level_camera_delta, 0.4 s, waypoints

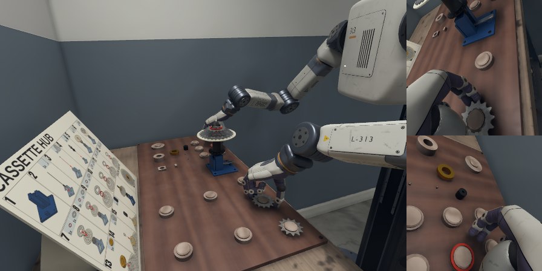R 33 342 878, -2 100 1, -93 -2 37, 55, tips 14 12 124, 23 81 126, 6 81 125, -10 40 66, -22 39 59. L 148 363 483, -1 100 1, 73 1 -68, 55, tips 15 -11 125, 24 -79 126, 6 -82 125, -10 -41 61, -21 -40 55. Base. Camera 1210, -2 34 94, 100 5 0

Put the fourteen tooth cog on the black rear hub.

R501507499500500500501t500500500i500500500m500500500r500500500l500500500 L500499500500500500485t500496500i500503500m500502500r500500500l500500500 B500500500
